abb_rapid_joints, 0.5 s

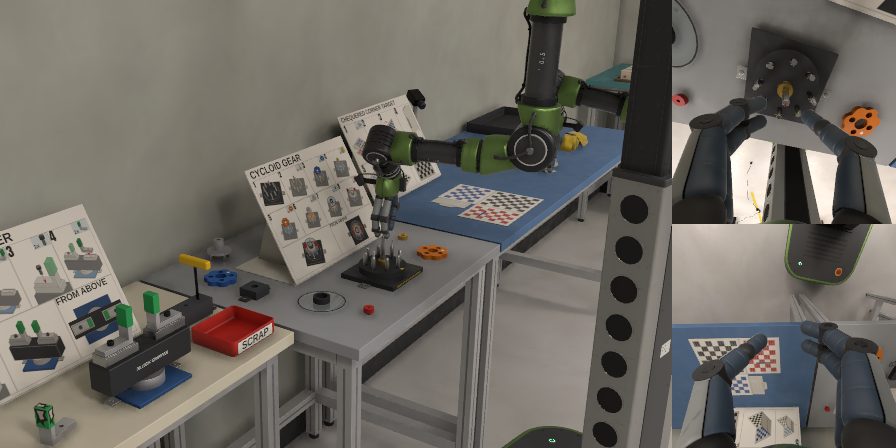R joints -20 -27 127 -40 -100 -93, 293 -218 211, 0 0 -100, -27 96 0, 36, tips 0 -27 146, 12 26 146, -12 26 146. L joints 24 -7 97 39 -91 86, 420 298 127, 3 2 -100, 35 -94 -1, 38, tips 0 29 146, 12 -27 147, -12 -27 146. Torso joints 842. Base. Camera -874 1771 856, 66 -66 -35, -71 -71 0
T_ROB_R: MoveAbsJ [-19.8,-27.2,127.1,-40.5,-100.4,-93.1], vmax, fine, tool0;
T_ROB_R: g_MoveTo 36.4;
T_ROB_R: Set_thumb [0.0,-27.4,145.7];
T_ROB_R: Set_index [11.5,26.1,146.4];
T_ROB_R: Set_middle [-11.5,26.1,146.4];
T_ROB_L: MoveAbsJ [24.2,-6.5,96.9,39.3,-91.0,86.2], vmax, fine, tool0;
T_ROB_L: g_MoveTo 38.5;
T_ROB_L: Set_thumb [0.0,28.7,145.7];
T_ROB_L: Set_index [11.5,-27.1,146.9];
T_ROB_L: Set_middle [-11.5,-26.6,146.5];
Set_torso [841.6];
Set_base [0.0,0.0,0.0];

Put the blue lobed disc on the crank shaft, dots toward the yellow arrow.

T_ROB_R: g_MoveTo 36.9;
T_ROB_R: Set_thumb [0.0,-27.7,144.9];
T_ROB_R: Set_index [11.5,26.3,146.5];
T_ROB_R: Set_middle [-11.5,26.3,146.5];
T_ROB_L: MoveAbsJ [24.6,-5.7,100.0,40.2,-95.7,89.7], vmax, fine, tool0;
T_ROB_L: g_MoveTo 84.8;
T_ROB_L: Set_thumb [0.0,51.7,145.6];
T_ROB_L: Set_index [11.5,-50.1,146.9];
T_ROB_L: Set_middle [-11.5,-50.6,146.5];
